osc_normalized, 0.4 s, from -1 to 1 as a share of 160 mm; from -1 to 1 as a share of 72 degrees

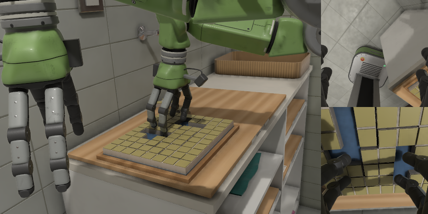R 473 -257 58, 14 -6 -99, 43 90 1, 71, tips 18 -40 147, 18 47 147, -18 38 147, -18 -45 146. L 555 132 168, 0 0 -100, 30 -95 0, 126, tips 18 74 147, 18 -74 147, -18 -74 147, -18 74 147. Base. Camera 356 451 330, 18 -93 -31, -98 -16 -8

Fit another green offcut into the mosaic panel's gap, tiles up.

[-0.001, -0.431, 0.106, -0.005, 0.026, 0.134, 0.38, 0.000, 0.046, 0.001, 0.000, -0.092, 0.000, 0.000, -0.032, 0.001, 0.000, 0.068, -0.001, 0.000, 0.000, 0.000, 0.000, 0.000, 0.000, -1.00, 0.000, 0.000, 0.000, 0.000, 0.000, 0.000, 0.000, 0.000, 0.000, 0.000, 0.000, 0.000, 0.000, 0.000, 0.000]
